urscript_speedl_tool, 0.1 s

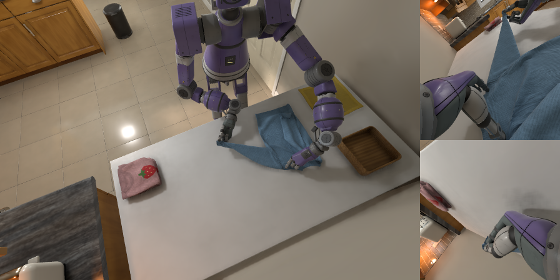R -37 934 488, -32 -42 -85, -15 91 -39, 0, tips 15 39 124, 17 53 124, 7 45 63, -10 43 56. L 342 1018 388, 0 100 -1, 91 0 42, 66, tips 15 12 123, 15 -95 126, 7 -43 74, -10 -40 66. Base. Camera 1833, -8 88 47, 100 9 0

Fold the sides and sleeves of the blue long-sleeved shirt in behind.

speedl(in_tool([0.000, 0.000, 0.000, 0.00, 0.00, 0.00]), a=5) # right
rq_move(255) # right
set_thumb([-0.010, -0.170, 0.070]) # right
set_index([-0.030, 0.160, 0.070]) # right
set_middle([-0.010, -0.010, 0.060]) # right
set_ring([0.000, -0.012, 0.031]) # right
speedl(in_tool([0.000, 0.000, 0.000, 0.00, 0.00, 0.00]), a=5) # left
rq_move(100) # left
set_thumb([0.000, 0.000, 0.000]) # left
set_index([0.000, 0.000, 0.000]) # left
set_middle([0.000, 0.000, 0.000]) # left
set_ring([0.000, 0.000, 0.000]) # left
set_base([0.000, 0.000, 0.00])
